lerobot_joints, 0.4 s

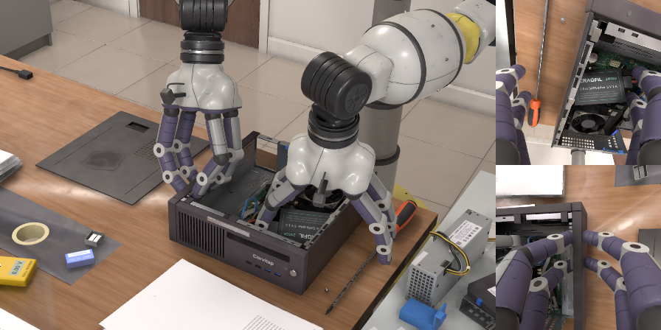R joints 84 -11 -83 29 78 -67 126, 1001 122 81, 31 22 -93, 11 -98 -19, 11, tips 29 -18 234, 29 18 233, -29 21 233, -29 -6 231. L joints 81 16 -72 31 -103 98 -56, 932 374 48, -15 -6 -99, 36 -93 0, 202, tips 29 116 234, 29 -115 234, -29 -116 235, -29 115 235. Torso joints 590. Camera 1924 924 930, -67 -50 -55, -61 79 2
{"right_j1.pos": 84.0, "right_j2.pos": -11.0, "right_j3.pos": -82.8, "right_j4.pos": 28.8, "right_j5.pos": 78.0, "right_j6.pos": -66.7, "right_j7.pos": 125.5, "right_grip.pos": 5, "right_thumb_x.pos": 29.2, "right_thumb_y.pos": -18.2, "right_thumb_z.pos": 233.6, "right_index_x.pos": 29.5, "right_index_y.pos": 18.1, "right_index_z.pos": 233.0, "right_middle_x.pos": -29.5, "right_middle_y.pos": 21.5, "right_middle_z.pos": 232.9, "right_ring_x.pos": -29.5, "right_ring_y.pos": -5.9, "right_ring_z.pos": 231.1, "left_j1.pos": 80.9, "left_j2.pos": 16.3, "left_j3.pos": -71.7, "left_j4.pos": 30.6, "left_j5.pos": -102.7, "left_j6.pos": 97.7, "left_j7.pos": -55.7, "left_grip.pos": 100, "left_thumb_x.pos": 29.3, "left_thumb_y.pos": 116.3, "left_thumb_z.pos": 234.2, "left_index_x.pos": 29.5, "left_index_y.pos": -115.2, "left_index_z.pos": 234.4, "left_middle_x.pos": -29.5, "left_middle_y.pos": -115.6, "left_middle_z.pos": 234.9, "left_ring_x.pos": -29.5, "left_ring_y.pos": 115.3, "left_ring_z.pos": 234.7, "t1.pos": 590.5}

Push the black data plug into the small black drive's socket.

{"right_j1.pos": 83.9, "right_j2.pos": -10.3, "right_j3.pos": -82.5, "right_j4.pos": 30.0, "right_j5.pos": 78.3, "right_j6.pos": -66.6, "right_j7.pos": 126.1, "right_grip.pos": 0, "right_thumb_x.pos": 29.3, "right_thumb_y.pos": 11.7, "right_thumb_z.pos": 217.8, "right_index_x.pos": 29.5, "right_index_y.pos": -20.9, "right_index_z.pos": 213.0, "right_middle_x.pos": -29.5, "right_middle_y.pos": -17.0, "right_middle_z.pos": 213.9, "right_ring_x.pos": -29.5, "right_ring_y.pos": 25.1, "right_ring_z.pos": 214.1, "left_j1.pos": 80.8, "left_j2.pos": 16.7, "left_j3.pos": -71.7, "left_j4.pos": 31.2, "left_j5.pos": -102.6, "left_j6.pos": 97.9, "left_j7.pos": -55.7, "left_grip.pos": 100, "left_thumb_x.pos": 30.3, "left_thumb_y.pos": 115.4, "left_thumb_z.pos": 235.2, "left_index_x.pos": 29.5, "left_index_y.pos": -115.1, "left_index_z.pos": 234.5, "left_middle_x.pos": -29.5, "left_middle_y.pos": -115.7, "left_middle_z.pos": 235.2, "left_ring_x.pos": -29.5, "left_ring_y.pos": 115.0, "left_ring_z.pos": 234.5, "t1.pos": 590.6}
